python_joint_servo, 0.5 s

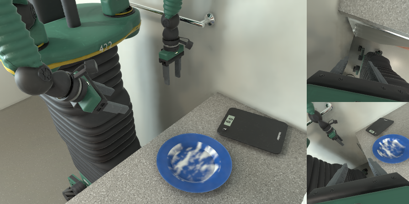R joints 34 36 17 121 45 53 51, 399 -126 236, -2 74 -68, 95 -19 -23, 70. L joints 16 45 -1 145 -4 -11 -12, 287 265 69, 3 0 -100, 2 -100 0, 64. Torso joints 856. Camera 895 -464 681, -56 55 -62, 73 68 -5
right.servo_j([0.591, 0.623, 0.289, 2.120, 0.780, 0.925, 0.895])
right.gripper.move(0.070)
left.servo_j([0.282, 0.778, -0.014, 2.525, -0.075, -0.189, -0.202])
left.gripper.move(0.064)
torso.move(0.856)

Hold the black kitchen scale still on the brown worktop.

right.servo_j([0.350, 0.677, 0.394, 2.064, 0.981, 0.595, 1.046])
right.gripper.move(0.005)
left.servo_j([0.144, 0.744, 0.009, 2.349, 0.036, -0.105, -0.118])
left.gripper.move(0.000)
